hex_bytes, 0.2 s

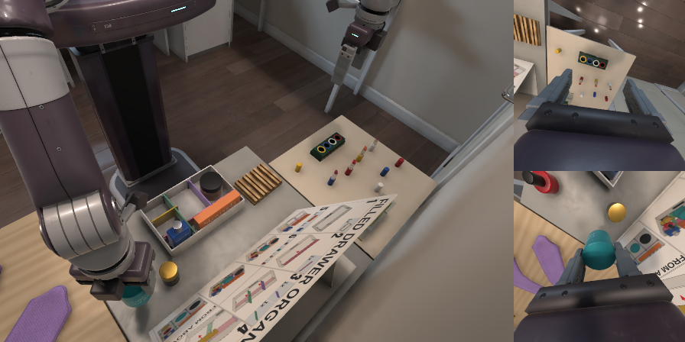R -150 526 147, 1 100 0, 100 -1 1, 53. L 278 398 645, 1 100 0, 65 -1 76, 94. Base. Camera 645, 9 79 61, 99 -12 0

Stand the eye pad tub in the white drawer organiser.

9778686CE8117F98388B5800800800800800800000800800800
